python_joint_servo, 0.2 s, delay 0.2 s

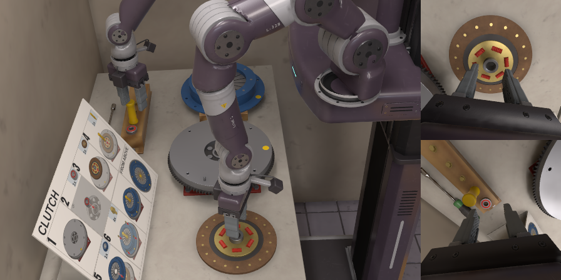R joints -10 65 9 65 0 41 -50, 560 -100 149, -1 -1 -100, -86 50 1, 48. L joints 19 41 52 98 0 -11 -39, 296 270 65, 0 0 -100, 34 94 0, 46. Torso joints 860. Base. Camera 298 1097 1023, 4 -76 -65, -100 0 -6
right.servo_j([-0.176, 1.142, 0.165, 1.129, -0.003, 0.719, -0.867])
right.gripper.move(0.048)
left.servo_j([0.330, 0.712, 0.900, 1.713, 0.004, -0.192, -0.678])
left.gripper.move(0.046)
torso.move(0.860)
base.move(0.000, 0.000, 0.000)

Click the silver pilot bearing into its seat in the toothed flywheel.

right.servo_j([-0.178, 1.344, 0.113, 0.930, 0.002, 0.756, -0.868])
left.servo_j([0.329, 0.714, 0.901, 1.712, 0.008, -0.193, -0.680])
